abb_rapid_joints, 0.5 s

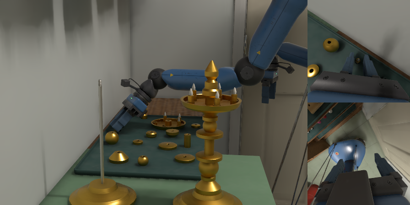R joints 0 -26 132 0 -106 0, 272 -215 843, 0 0 -100, 0 -100 0, 94. L joints 8 18 70 -33 -56 -129, 644 401 820, 47 53 -71, 75 -67 0, 29. Torso joints 693. Base. Camera -180 1589 1230, 48 -85 -22, -87 -49 0
T_ROB_R: MoveAbsJ [-0.1,-25.7,131.7,0.0,-106.1,0.1], vmax, fine, tool0;
T_ROB_R: g_MoveTo 94.0;
T_ROB_L: MoveAbsJ [8.5,18.1,70.5,-33.0,-55.7,-129.4], vmax, fine, tool0;
T_ROB_L: g_MoveTo 29.4;
Set_torso [692.9];
Set_base [0.0,0.0,0.0];

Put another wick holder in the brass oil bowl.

T_ROB_L: MoveAbsJ [8.5,18.2,70.4,-32.9,-55.9,-129.6], vmax, fine, tool0;
T_ROB_L: g_MoveTo 0.4;
Set_base [0.1,0.0,0.0];
